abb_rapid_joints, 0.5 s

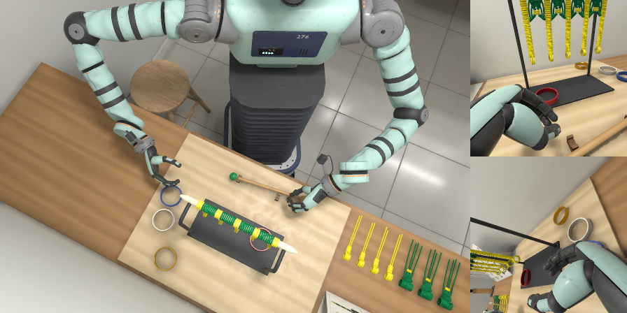R joints 6 92 -42 113 38 31 134, 410 -311 934, 29 95 10, 80 -18 -57, 40, tips 13 13 105, 18 66 105, 4 66 105. L joints 36 39 -37 107 76 -59 55, 468 35 889, -22 -61 -76, -93 37 -3, 4, tips 13 -33 101, 17 -49 104, 4 -51 104. Torso joints 252. Base. Camera 659 -131 1895, -30 -1 -95, -1 100 0
T_ROB_R: MoveAbsJ [5.7,91.8,-42.4,112.9,38.2,31.0,134.2], vmax, fine, tool0;
T_ROB_R: g_MoveTo 40.0;
T_ROB_R: Set_thumb [12.7,13.1,104.6];
T_ROB_R: Set_index [17.9,65.6,105.5];
T_ROB_R: Set_middle [3.6,65.8,105.4];
T_ROB_L: MoveAbsJ [36.1,38.5,-36.5,106.8,76.5,-58.7,55.1], vmax, fine, tool0;
T_ROB_L: g_MoveTo 4.4;
T_ROB_L: Set_thumb [13.1,-33.2,101.3];
T_ROB_L: Set_index [17.2,-49.5,104.1];
T_ROB_L: Set_middle [3.8,-51.0,103.7];
Set_torso [251.9];
Set_base [0.0,0.0,0.0];

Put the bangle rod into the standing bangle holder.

T_ROB_R: g_MoveTo 40.5;
T_ROB_R: Set_thumb [12.8,12.5,104.5];
T_ROB_R: Set_index [17.9,65.8,105.5];
T_ROB_R: Set_middle [3.6,65.9,105.4];
T_ROB_L: MoveAbsJ [30.7,33.5,-39.0,118.6,47.8,-67.7,69.0], vmax, fine, tool0;
T_ROB_L: g_MoveTo 21.9;
T_ROB_L: Set_thumb [12.3,-22.3,104.3];
T_ROB_L: Set_index [17.9,-55.8,105.2];
T_ROB_L: Set_middle [3.2,-56.6,105.0];
Set_base [0.2,-0.1,0.0];
